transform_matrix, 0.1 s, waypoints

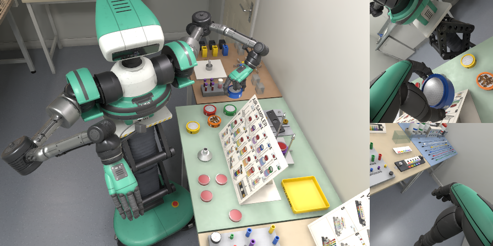R 474 -214 408, 0 0 -100, 100 0 0, 96, tips 15 -12 123, 21 106 124, 4 106 125, -13 107 122, -28 104 102. L 126 440 288, 14 -3 -99, 15 99 0, 67, tips 15 -5 124, 24 -87 125, 6 -86 126, -10 -42 56, -22 -42 51. Base. Camera 933 -311 1188, -59 35 -72, 50 87 2
right matrix: 0.001 1.000 -0.002 0.474 1.000 -0.001 0.000 -0.214 0.000 -0.002 -1.000 0.408; gripper: 0.096; thumb: 0.015 -0.012 0.123; index: 0.021 0.106 0.124; middle: 0.004 0.106 0.125; ring: -0.013 0.107 0.122; little: -0.028 0.104 0.102
left matrix: -0.979 0.152 0.135 0.126 0.150 0.988 -0.025 0.440 -0.138 -0.004 -0.990 0.288; gripper: 0.067; thumb: 0.015 -0.005 0.124; index: 0.024 -0.087 0.125; middle: 0.006 -0.086 0.126; ring: -0.010 -0.042 0.056; little: -0.022 -0.042 0.051
base: 0.000 0.000 0.000

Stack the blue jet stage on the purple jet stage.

right matrix: -0.001 1.000 0.000 0.474 1.000 0.001 0.000 -0.214 0.000 0.000 -1.000 0.407
left matrix: -0.979 0.154 0.131 0.193 0.152 0.988 -0.028 0.478 -0.133 -0.007 -0.991 0.321; gripper: 0.052; thumb: 0.016 -0.018 0.124; index: 0.023 -0.080 0.125; middle: 0.006 -0.081 0.124; ring: -0.011 -0.042 0.056
